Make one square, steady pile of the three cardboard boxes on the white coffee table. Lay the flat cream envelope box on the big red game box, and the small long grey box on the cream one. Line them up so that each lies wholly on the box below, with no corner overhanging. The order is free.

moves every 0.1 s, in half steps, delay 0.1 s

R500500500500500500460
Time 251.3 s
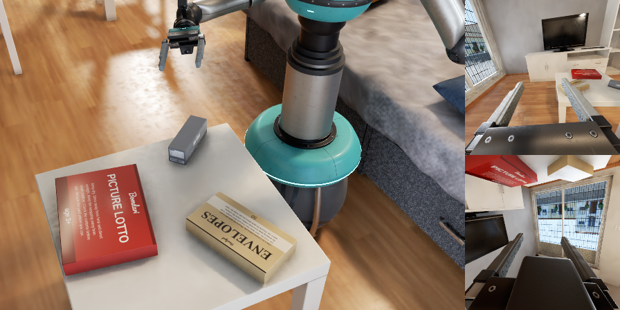C542 R473675521496507400599484495080e534659612 L636658444416507446446502584080e650661531

R504502495503496505460
R508506486506490514460
R515514471510482528460
R522520456514478542460
R525524445516474551460
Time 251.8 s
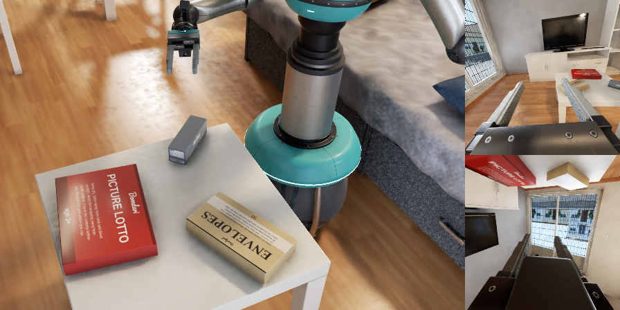C542 R476678515506515401600504506041e529661612 L636658444416507447446502584080e650661531

R528526442517472555460
R529526440516472559500
R529526440515474561500
R526526441514474558500
R526526441510472557500
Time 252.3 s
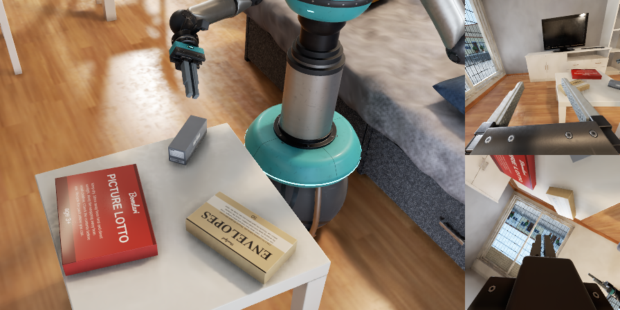C542 R483685499517535408579551533000e516665607 L636658444416507447446502584080e650661531

R526528441508470555500
R528528442508468550500
R528528442508468548500
R529528440506468550500
R529528440506470550500
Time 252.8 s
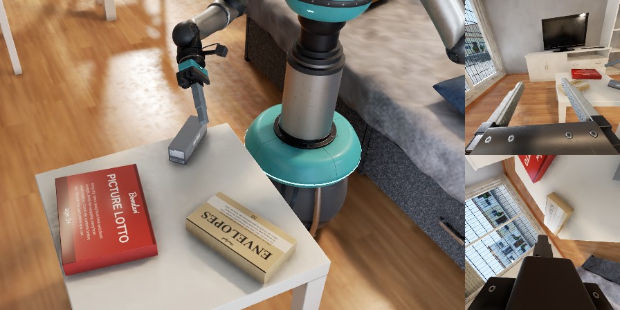C542 R491692483522550416535576555000e504670595 L636658444416507446446502584080e650661531

R528528442508472548500
R526526441510474549500
R526526441510474551500
R526526441512474552500
R528524442513474552500
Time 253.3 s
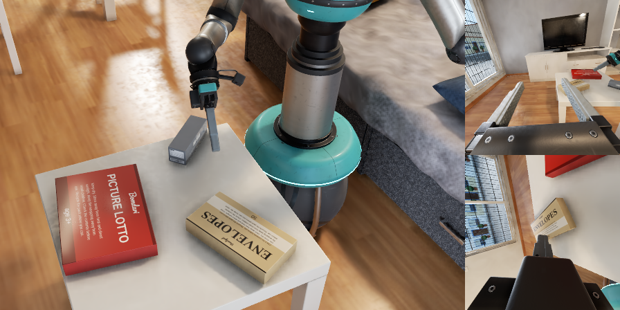C542 R498700467515566426483575564000e498673576 L636658444416507446446502584080e650661531

R528524442514472550500
R528528442516468551500
R531532440517462547500
R533534441518456543500
R532538443521452540500
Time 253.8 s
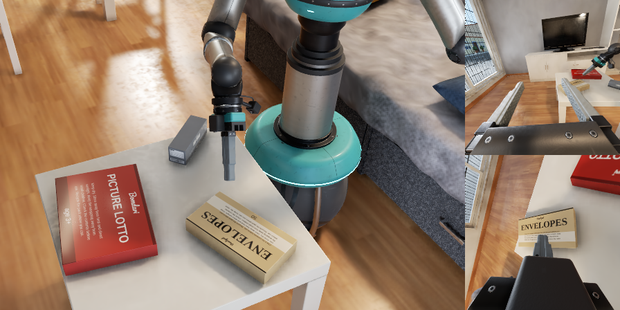C542 R506708451504580440434547559000e496672552 L636658444416507446446502584080e650661531

R531540445522448536500
R531538447523448534500
R528536448521450534500
R524530457518460529500
R515520471514472521500
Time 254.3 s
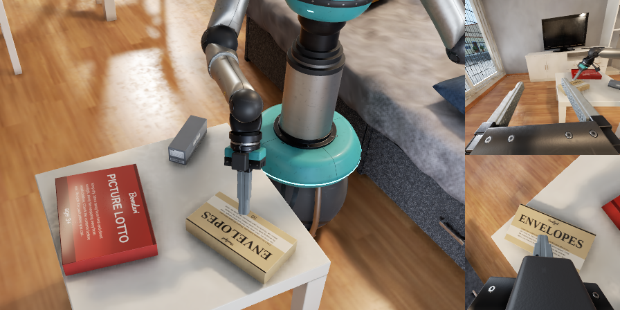C542 R514718437500591459405512528000e500662527 L636658444416507446446502584080e650661531

R509510484509484511500
hold
R501500498500498500500
hold
hold
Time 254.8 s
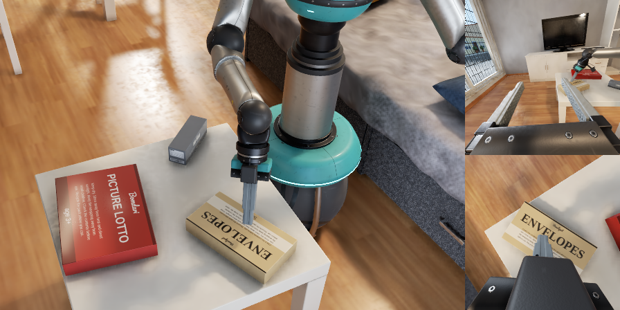C542 R515720434498593462402506521000e502659522 L636658444416507446446502584080e650662531

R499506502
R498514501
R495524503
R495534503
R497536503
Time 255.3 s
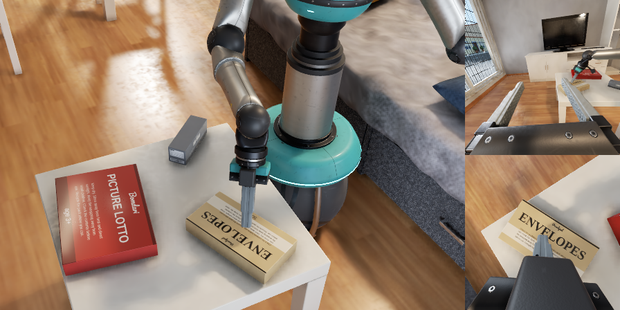C542 R514724435498593462402507521000e502660523 L636658444416507446446502584080e650661531

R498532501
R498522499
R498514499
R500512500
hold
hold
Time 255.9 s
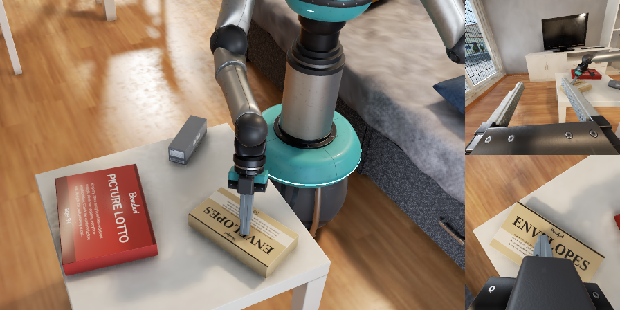C542 R514729435498592462402506521000e504660522 L636658444416507446446502584080e650661531

R506512506
R517512512
R533512523503500497500
R541512531504498495500
R545512537504498495500
R549512538504498495500
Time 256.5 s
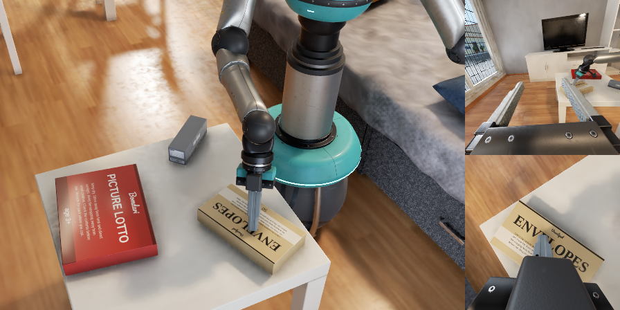C542 R521728439500593463402508520000e505664527 L636658444416507447446502584080e650661531

R551512538506498495500
R552512541506498495500
R551512538506498495500
R546512535
R535512529505498497500
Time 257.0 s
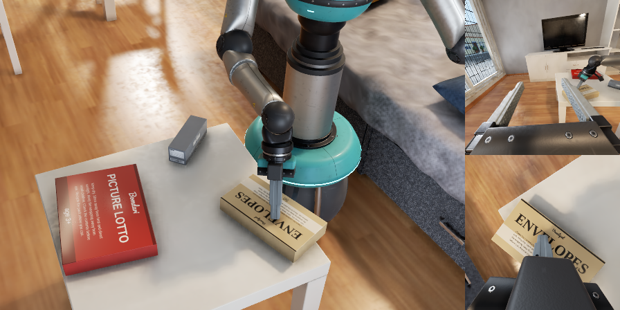C542 R534729448503593464402511519000e509667532 L636658444416507447447502584080e650661531

R527512523
R514512515
hold
hold
R502502509
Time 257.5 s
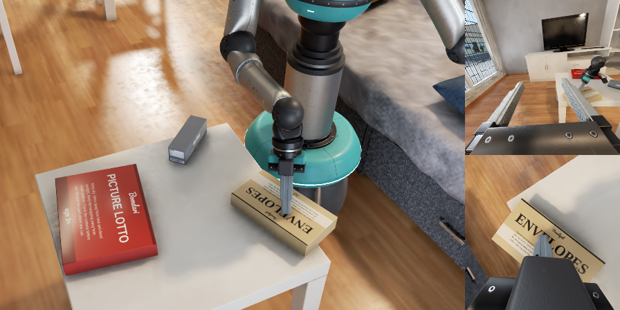C542 R538729451504594465402511518000e510668533 L636658444416507447446502584080e650661531

R502490509
R502472507500494506500
R506458508495486517540
R512460514495478532540
R516468517497470543540
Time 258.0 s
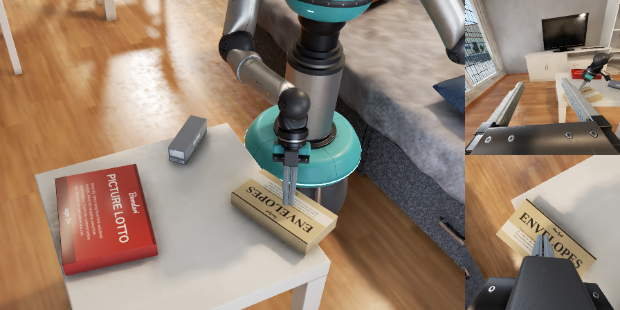C542 R539722454496593464400499508010e509668534 L636658444416507447446502584080e650661531

R520472517498466548540e511490478
R521476519495464551540e513490479
R523482520490462553540
R524490518488460553540
R522494517484460552534
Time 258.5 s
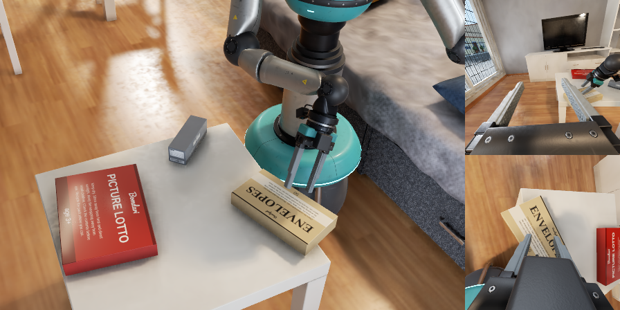C542 R545716458468582452414453477055e513667530 L636658444416507447446502584080e650661531

R521496519480460551500
R523500522480458551500
R523504522482460545500
R519516518487464536500
R514532515492472527500
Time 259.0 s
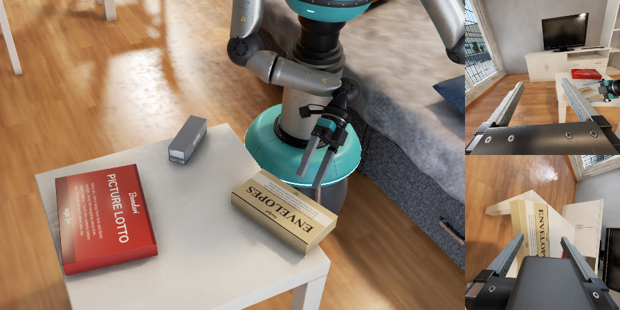C542 R551717464461556427454420463080e514668532 L636658444416507447446502584080e650661531

R508550509497482516500
R505560506
R501554502500498500500
R500538500
R500518500
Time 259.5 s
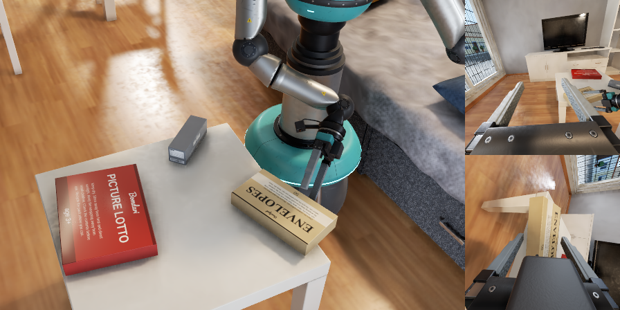C542 R552730465463552423463416461080e518670534 L636658444416507446446502584080e650661531

hold
hold
hold
R495504496
R490508493
R484514485500498500500
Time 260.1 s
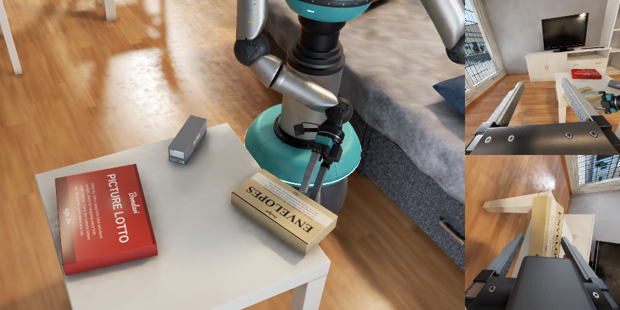C542 R551731464463553423463416460080e518670534 L636658444416507447446502584080e650661531

R482518476
R482518469e503492482
R485516468
R485510473500500500500
R489500480499500502500
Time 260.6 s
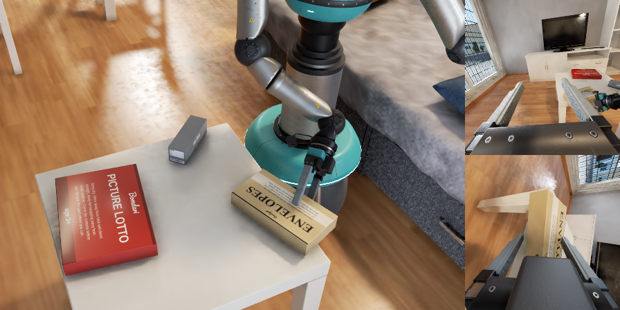C542 R546735457464552423463416460080e519668531 L636658444416507446446502584080e650662531

R495482488497500503500
R496468493494500505460
R494460494492500506460
R493458496491500508460
R494466498494500506460
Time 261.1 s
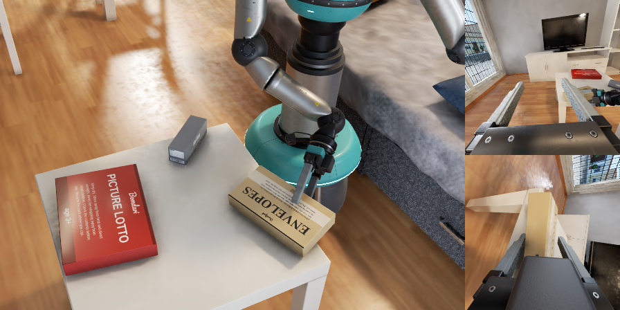C542 R545728455462547420467412465057e516667530 L636658444416507447446502584080e650662531

R498478499494500505460
R500490500497500503460
R500498500499500502460
R500500500500500500500
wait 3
R500484500
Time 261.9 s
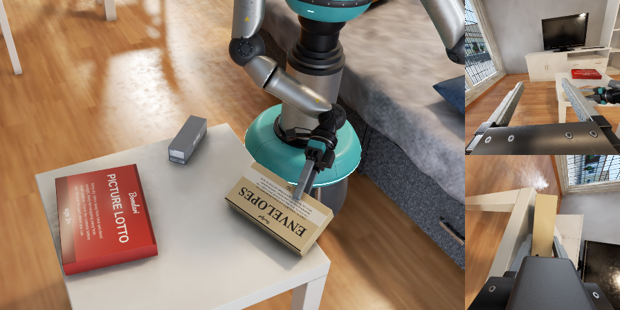C542 R544725455461544419469411467039e515667530 L636658444416507447446502584080e650662531

R500468500
R490448499500502500500e471490487
R476436497500504500500
R446438492500508500500
R418450488498514499500
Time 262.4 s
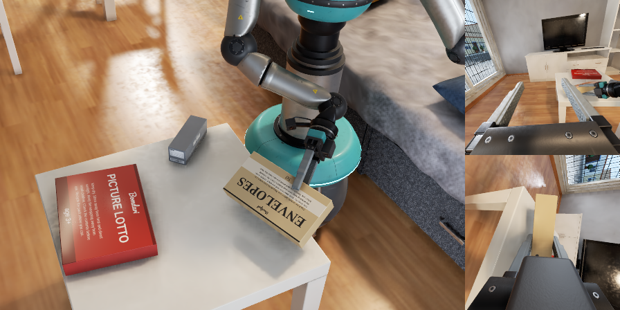C542 R541713454460545420468412466039e506664528 L636658444416507447447502584080e650662531

R390464485498518499500
R376474483500520500500e427474505
R367484483500520500500e429472506
R367488483501520498500e436472510
R367494485502520499500e443474514
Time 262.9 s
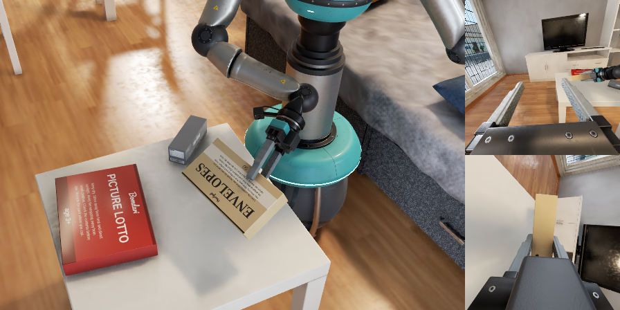C542 R510706450448546428461412473039e487658530 L636658444416507447446502584080e650662531

R367496485502522499500e450472512
R366498488504520499500
R367498489504518499500
R375500493504518499500
R383504494502516499500
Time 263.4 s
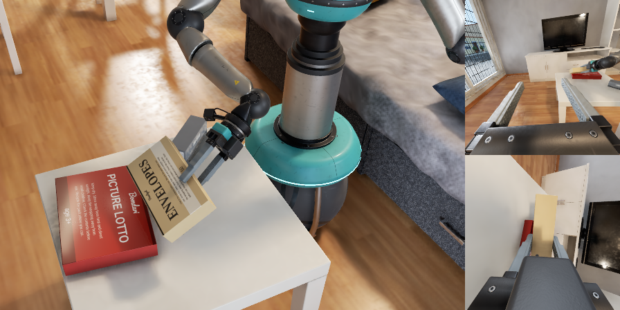C542 R474705447437549440455414477039e475651533 L636658444416507447446502584080e650661531

R389506494500514500500
R395508495500512500500e479480500
R401510495501510498500
R409510496501510498500
R432514498501508498500
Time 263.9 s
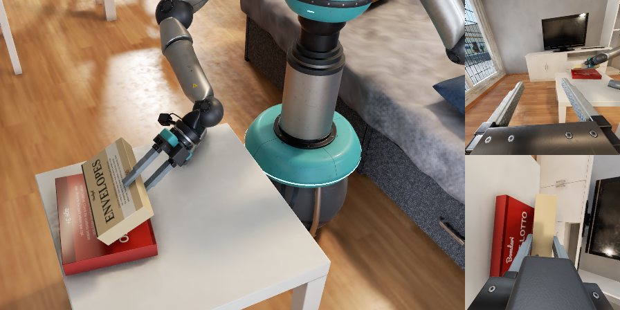C542 R446707445431551448450415483039e470647534 L636658444416507447446502584080e650662531

R456518499
R480520498
R496520499
R502516501
R499510502501502502500
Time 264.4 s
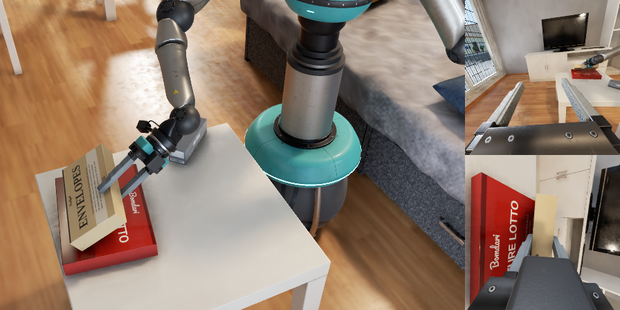C542 R438712445430551450449415484039e472648532 L636658444416507446446502584080e650662531

hold
hold
R499504502502500499500
hold
hold
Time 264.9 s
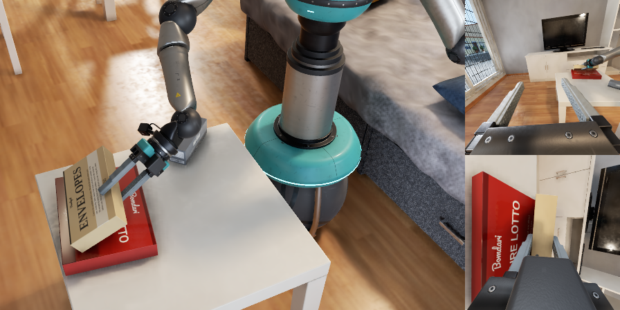C542 R437712445430550450450415485039e473648532 L636658444416507447446502584080e650662531

R498508499505500491540
R494512500508500486540
R489514497508502480535
R492522498509500476500
R501524498507500477500
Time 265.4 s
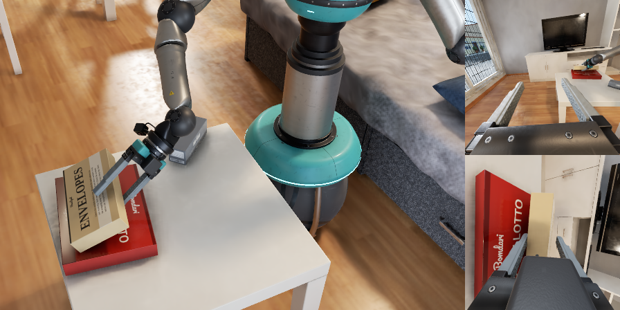C542 R436716445436560453440422482068e472647531 L636658444416507447446502584080e650662531

R506520500505500485500
R516512503503500490500
R519504506
R520502508
R520500508
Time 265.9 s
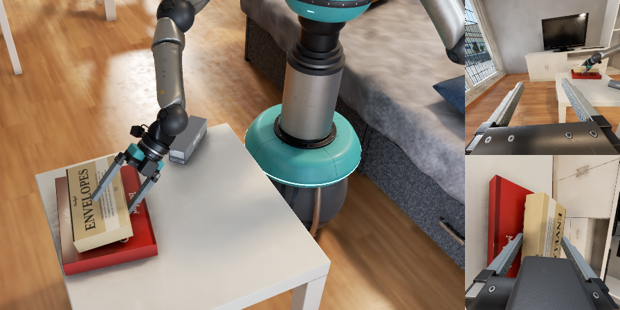C542 R439719445443568455433429479080e472647532 L636658444416507447446502584080e650662531

R519500506
R513500504
hold
hold
hold
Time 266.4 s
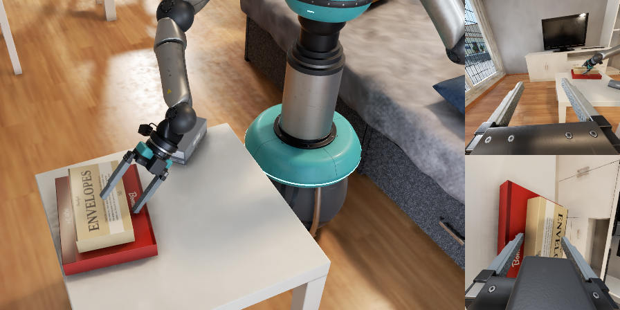C542 R443719446443568455433429479080e472647533 L636658444416507447446502584080e650662531

R504490501
R507478504
R512460510501502498500
R517450520497504495500e468476524
R525454543493508488500
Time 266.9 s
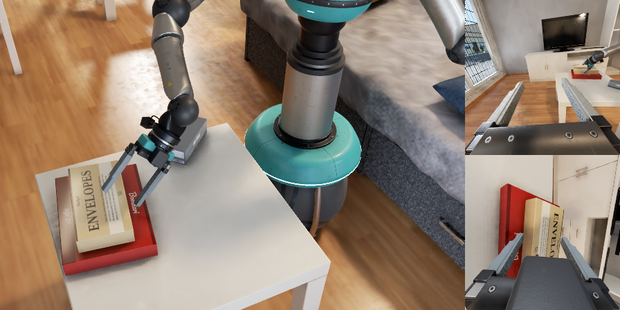C542 R445711449443569455431430480080e467644536 L636658444416507447446502584080e650662531

R532470568488512478500
R542490590485518468500
R546502604482522463500
R549508613482524461500
R549508615483524459500
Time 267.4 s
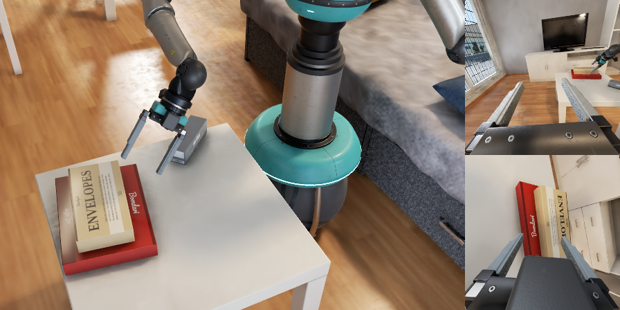C542 R456708472455576453413450502080e457640558 L636658444416507447447502584080e650661531

R549510615487524460500e473454584
R549510613491524462500
R548514611495522463500
R545520606498520464500
R540528596503518470500
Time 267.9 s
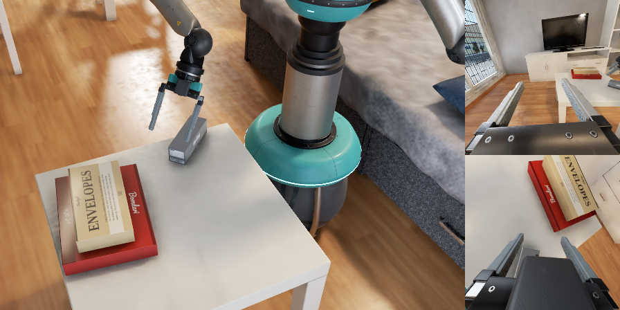C542 R469711502473584454404482523080e451627577 L636658444416507447447502584080e650661531

R536536588508516475500
R534540581509516478500
R530538574508514480500
R522528557508510486500
R514518538507506492500
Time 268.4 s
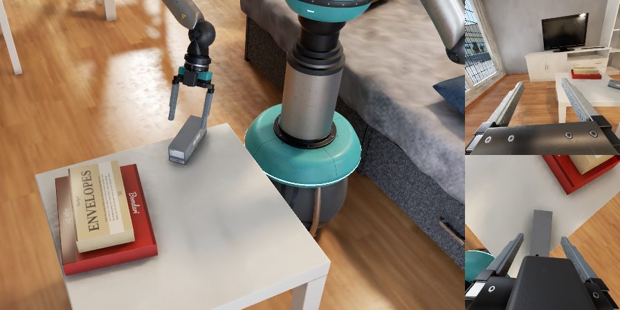C542 R477720522484591462406499535080e451623583 L636658444416507447446502584080e650661531

R507508519504502495500
R502502507
hold
hold
R497510495
R497522489
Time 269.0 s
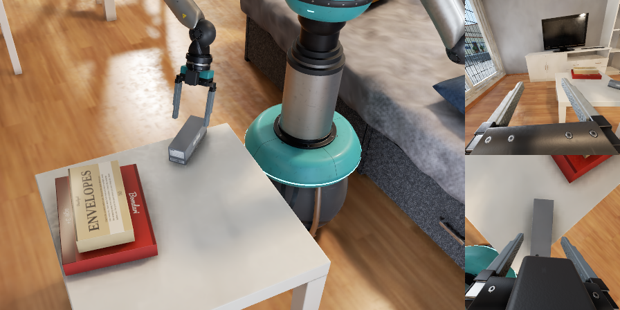C542 R478721524486592464407500536080e451623583 L636658444416507447446502584080e650661531

R495538482500498500500
R494550477
R494552479
R495546482500500500460
R496532486500500500460
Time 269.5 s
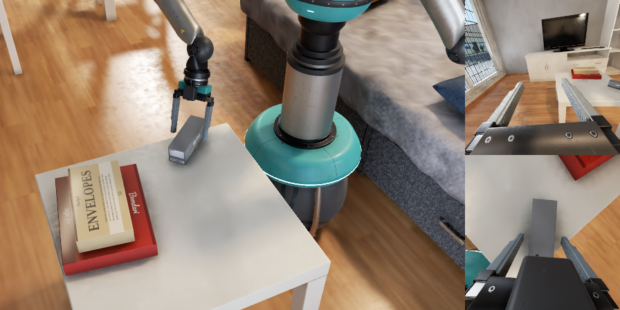C542 R476732519486592464407500536079e454633581 L636658444416507447446502584080e650661531

R496518493500500500460
R499508498500500500460
R500502500500500500460
R500500500500500500490
R500500500500500500490
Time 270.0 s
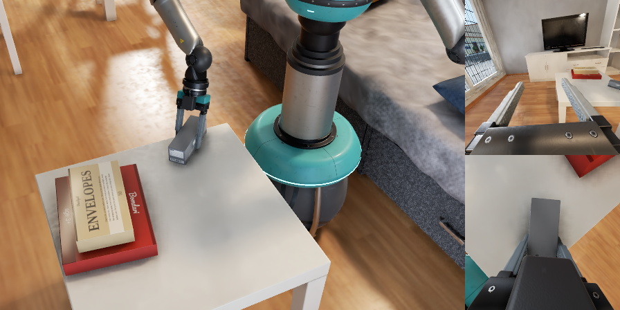C542 R476736518486592464407500536048e455635580 L636658444416507447446502584080e650661531

R500500500500500500490
R500500500500500500490
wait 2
R498488499
R495474494500498500500
R487454479499494502500
R478440462501490504500
R462436438502486509500
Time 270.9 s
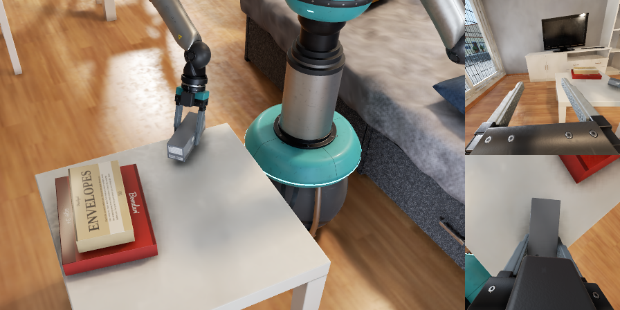C542 R474729515486592463406499533048e453630579 L636658444416507446446502584080e650661531

R450438416503482511500
R448442403504480514500
R447446398504480516500e497504447
R446456396503478511500
R441464392502476507500
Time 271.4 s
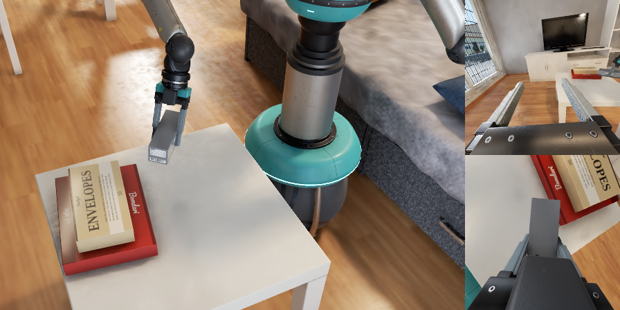C542 R461714492483592464402488516048e451629568 L636658444416507446446502584080e650661531

R438478393501472502500
R434486394499468502500
R431492397497466503500
R431494404496466507500
R435498418497468510500
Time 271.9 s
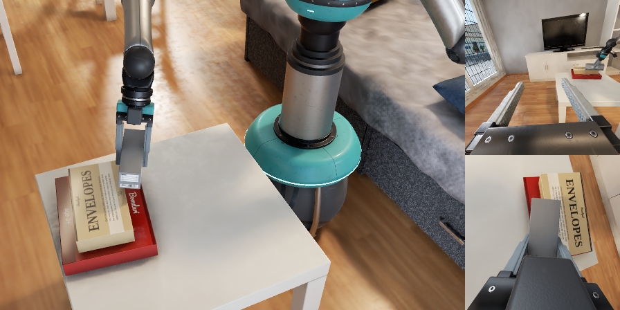C542 R444709464491591460402486489048e455633548 L636658444416507446446502584080e650661531

R444502431498474512500
R459512450499482510500
R474520467498488506500
R488524486499494504500
R497520497
